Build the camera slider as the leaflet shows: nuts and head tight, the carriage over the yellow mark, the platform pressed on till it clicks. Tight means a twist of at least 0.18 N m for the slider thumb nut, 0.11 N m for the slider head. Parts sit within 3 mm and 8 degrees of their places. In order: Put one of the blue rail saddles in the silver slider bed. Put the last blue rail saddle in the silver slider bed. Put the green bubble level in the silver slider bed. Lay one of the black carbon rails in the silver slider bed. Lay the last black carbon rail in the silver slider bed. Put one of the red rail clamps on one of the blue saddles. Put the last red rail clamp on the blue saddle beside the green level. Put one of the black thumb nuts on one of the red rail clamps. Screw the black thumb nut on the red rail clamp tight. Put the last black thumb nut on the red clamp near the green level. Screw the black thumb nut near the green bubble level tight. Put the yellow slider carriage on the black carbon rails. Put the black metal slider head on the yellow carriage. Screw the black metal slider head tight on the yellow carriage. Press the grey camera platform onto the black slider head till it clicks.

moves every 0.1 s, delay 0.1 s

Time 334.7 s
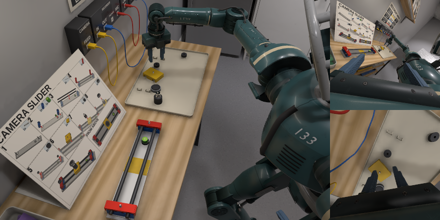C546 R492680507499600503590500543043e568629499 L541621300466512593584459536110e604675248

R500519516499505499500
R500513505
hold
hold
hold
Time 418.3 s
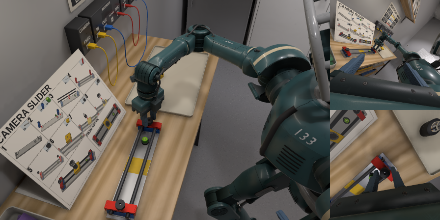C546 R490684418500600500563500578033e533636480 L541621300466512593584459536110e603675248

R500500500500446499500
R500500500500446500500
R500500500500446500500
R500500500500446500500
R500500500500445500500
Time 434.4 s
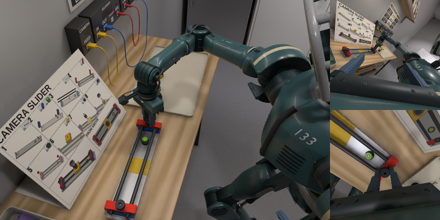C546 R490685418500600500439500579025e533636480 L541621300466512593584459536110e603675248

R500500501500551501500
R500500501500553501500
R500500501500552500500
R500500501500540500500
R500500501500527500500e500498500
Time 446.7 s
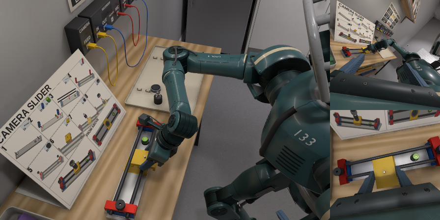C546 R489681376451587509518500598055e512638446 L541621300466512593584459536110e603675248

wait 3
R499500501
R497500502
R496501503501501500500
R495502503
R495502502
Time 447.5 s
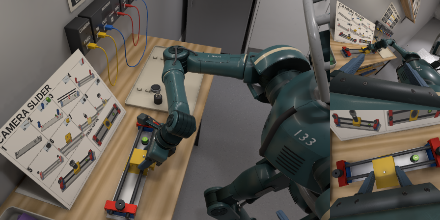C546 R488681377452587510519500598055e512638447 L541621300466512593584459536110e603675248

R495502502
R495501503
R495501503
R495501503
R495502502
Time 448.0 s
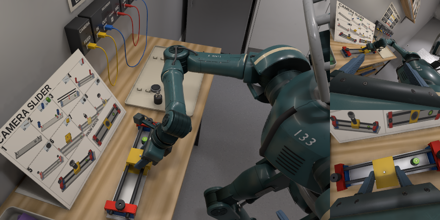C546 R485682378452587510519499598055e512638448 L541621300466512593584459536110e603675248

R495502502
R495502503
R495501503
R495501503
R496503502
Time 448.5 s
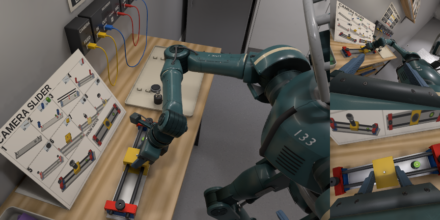C546 R482683379452587510519500598055e513638449 L541621300466512593584459536110e603675248

R499504501
R500505500
R500505500
R500505500
R500505500
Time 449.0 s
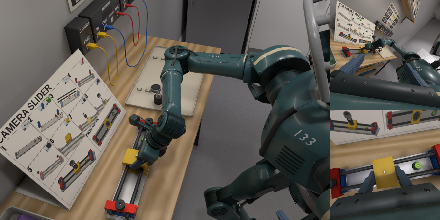C546 R482686379452587510519500598055e513639449 L541621300466512593584459536110e603675248

R500505500
R500505500
R500505500
R500505500
R500505500
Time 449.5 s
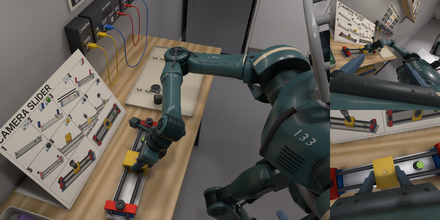C546 R482688379452587510519500598055e513641449 L541621300466512593584459536110e603675248

R500505500
R500500500
hold
hold
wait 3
R500500500500500500514
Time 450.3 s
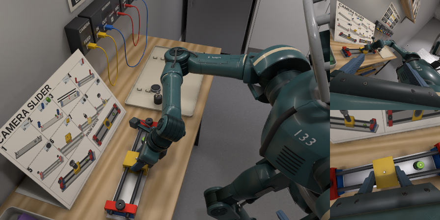C546 R482688379452587510519500598055e513641449 L541621300466512593584459536110e603675248

R500500500500500500513
hold
hold
hold
hold
R500488500
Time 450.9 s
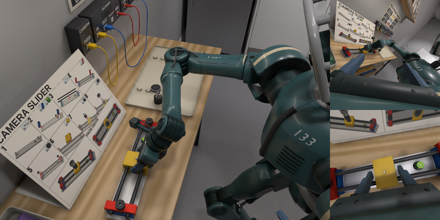C546 R482688379452587510519500598068e513641449 L541621300466512593584459536110e603675248

R501476502500500500482
R503471512499498498500
R505475524499495495500
R507485538499492492500
R509493547499490490500
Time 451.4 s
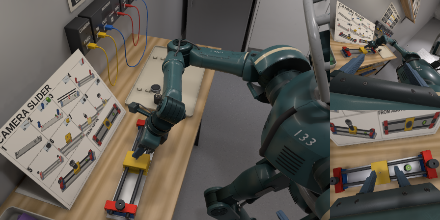C546 R483677386455589507514500599050e515636455 L541621300466512593584459536110e603675248

R510499553499489489500
R511501554499489490500
R511502554500489490500
R511502553501489489500
R511502554501488489500
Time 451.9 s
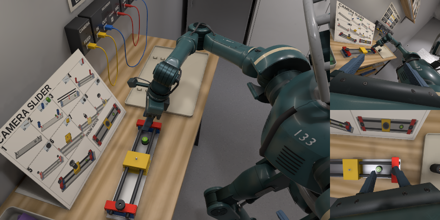C546 R488677413471596498494500600050e533635480 L541621300466512593584459536110e603675248

R511502554501488489500
R511501555502489489500
R511501554503489490500
R511501553503489490500
R511501550503490491500
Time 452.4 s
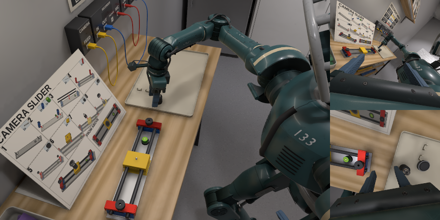C546 R492677438488599497476500597050e551632493 L541621300466512593584458536110e603675248

R508501539502492493500
R506501528502494495500
R503500514501497497500
R501500505
hold
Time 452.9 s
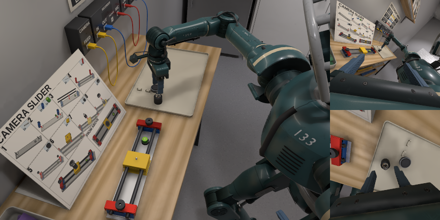C546 R496678456500600499463501593050e559631497 L541621300466512593584459536110e603675248

hold
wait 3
R501511500501500500500
R501522501
R501529501
R500527501
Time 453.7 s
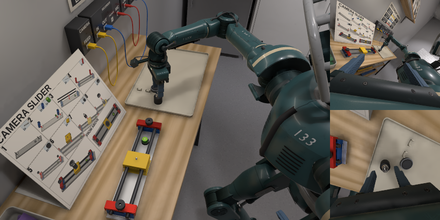C546 R496684457500600500464500593050e560632497 L541621300466512593584459536110e603675248

R501522500
R500515500
R500507500500499500500
R500503500
hold
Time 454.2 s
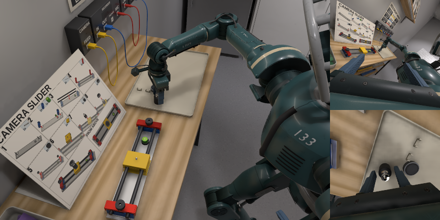C546 R496692457500600500463500593050e560633497 L541621300466512593584459536110e603675248

R500500500500500500460
R500500500500500500460
R500500500500500500460
R500500500500500500465
hold
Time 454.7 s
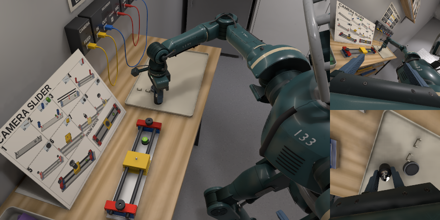C546 R496692457500600500463500593033e560633497 L541621300466512593584459536110e603675248

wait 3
R500488500
R500475499
R499467494500501500500
R497467488
R494473475e480496493
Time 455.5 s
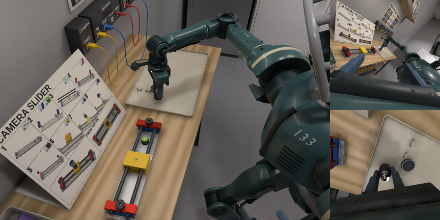C546 R496684456500600500463500593032e559632497 L541621300466512593584459536110e603675248

R492479464e472496489
R491488453e465500483
R489495447e461502479
R489499446
R488500445
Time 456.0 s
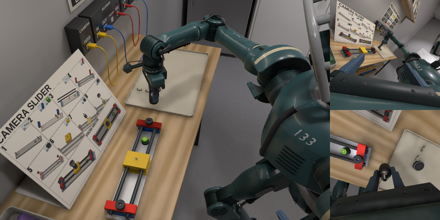C546 R493675437500600501463499593032e544632490 L541621300466512593584459536110e603675248

R489501445
R489500445
R489500445
R489500446e469498461
R489501447
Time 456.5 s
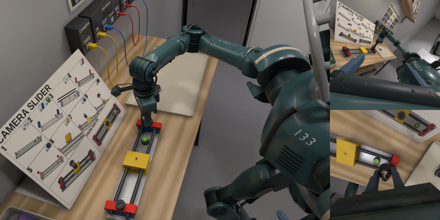C546 R488675411501600501463499593032e525633472 L541621300466512593584459536110e603675248

R490501451
R492503461
R494503473
R497502487
hold
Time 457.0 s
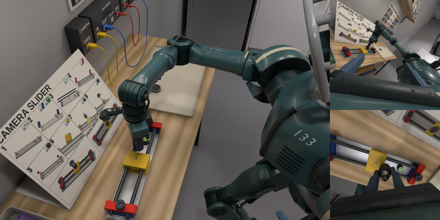C546 R483676386501600501463499593032e514633453 L541621300466512593584459536110e603675248

hold
R501500500
hold
R500500500
hold
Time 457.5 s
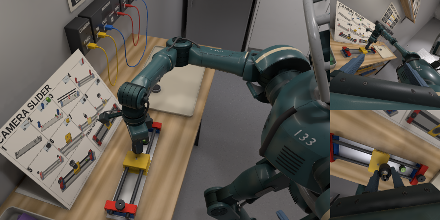C546 R483676385501600501463500593032e514633453 L541621300466512593584459536110e603675248

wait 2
R500500499
R499500496
R499500494
R499500494
R499500495
R498500495
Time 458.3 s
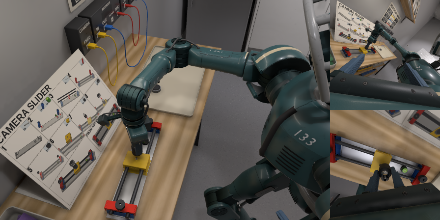C546 R483676383501600501463500593032e513633451 L541621300466512593584458536110e603675248

R499500494
R499500494
R499500494
R499501495
R499503497
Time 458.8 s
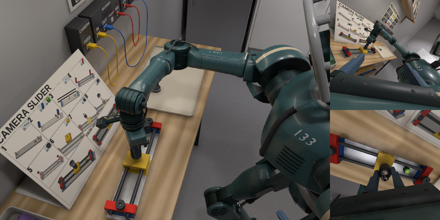C546 R482677380501600501463500593032e512633448 L541621300466512593584459536110e603675248

R500504499
R500505500
R500505500
R500505500
R500504500
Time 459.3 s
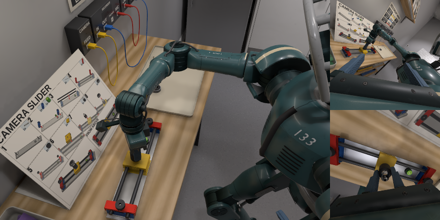C546 R482679379501600501463500593032e512634447 L541621300466512593584459536110e603675248

R500504500
R500505500
R499505500500500501500
R500500500500500500500
hold
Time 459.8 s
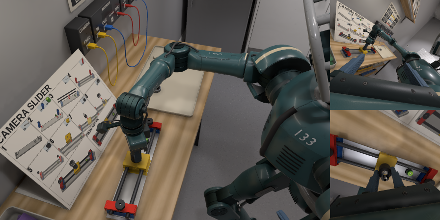C546 R482680379500600501463500593032e512635448 L541621300466512593584459536110e603675248

hold
hold
hold
hold
R499500500500515501500
R499500500500531501500
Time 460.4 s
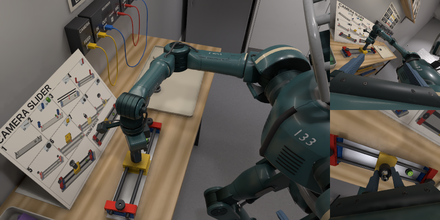C546 R482680379501600500463500593032e512635448 L541621300466512593584459536110e603675248

R499500500500543501500
R499500500500546501500
R499500501500548501500
R499500501500548501500
R499500501500548501500
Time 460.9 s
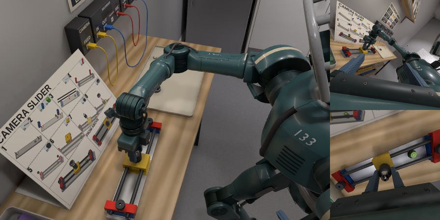C546 R482680379501600500541499591032e512636447 L541621300466512593584459536110e603675248

R499500501500549501500
R499500501500549501500
R499500501500548501500
R499500501500545501500
R499501501501539501514
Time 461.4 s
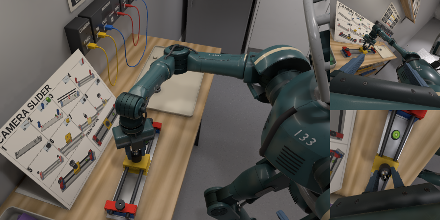C546 R482680379501600500596499528032e512637447 L541621300466512593584459536110e603675248

R499501501501524501508
hold
R501500500500501501500
R501500500500497500500
R500500500500482500500
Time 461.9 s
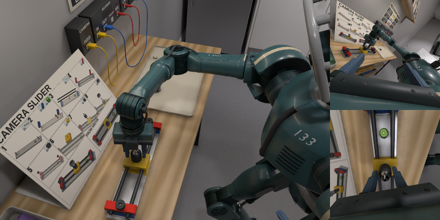C546 R482680379500600500600500500040e512637447 L541621300466512593584459536110e603675248

R500500500500465500500
R500500500500453500500
R500500500501447499500
R500500500501445499500
R500500500500444499500
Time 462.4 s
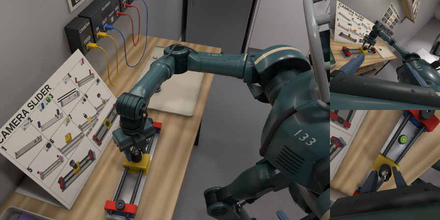C546 R482680379500600501575499566040e512637447 L541621300466512593584459536110e603675248

R500500500500445500500
R500500500500445500500
R500499500500444499500
R500500500500444499500
R500500500501445500500
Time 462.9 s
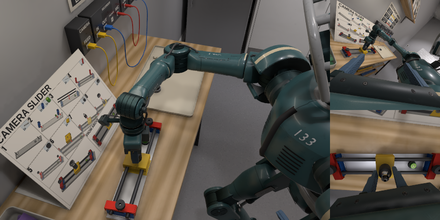C546 R482680379501600500486500599040e512636448 L541621300466512593584459536110e603675248

R500500500501445500500
R500500500500444499500
R500500500500444499500
R500500500500444500500
R500500500500444500500
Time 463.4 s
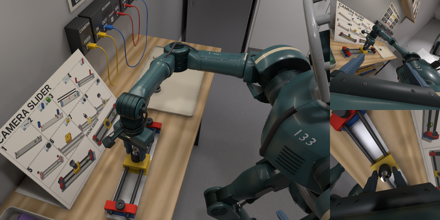C546 R482680379500600500409500542040e512635448 L541621300466512593584459536110e603675248

R499500500500445499500
R500500500501444499500
R500500500501444499500
R500500500500444499500
R500500500500445499500
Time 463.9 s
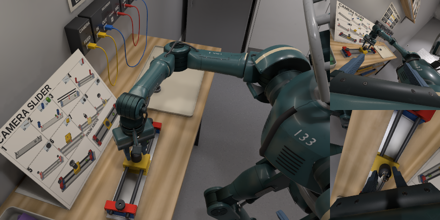C546 R482680379500600501416501446040e512634448 L541621300466512593584459536110e603675248

R500500500500445500500
R500500500500444500500
R500500500501445499500
R500500500501448499500
R500500500500455500500
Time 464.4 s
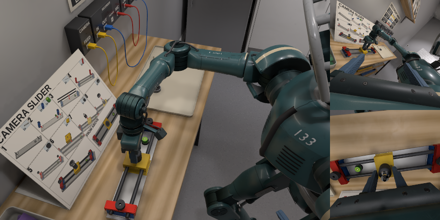C546 R482680379500600501499501400040e512634448 L541621300466512593584459536110e603675248

R500500500500473500500
hold
hold
R500500500500500500489
hold
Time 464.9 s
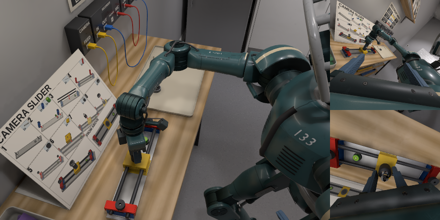C546 R482680379500600501531500405040e512633448 L541621300466512593584459536110e603675248

hold
R500500500500500500493
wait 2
R500500500500518500500
R500500500500537500500
R500500500499549501500
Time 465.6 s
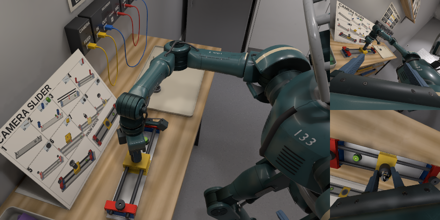C546 R482680379500600501530500404033e512634448 L541621300466512593584459536110e603675248

R500500500499553501500e500497501
R500500500499555501500
R500500500500556501500
R500500500500556501500
R499500500499556501500
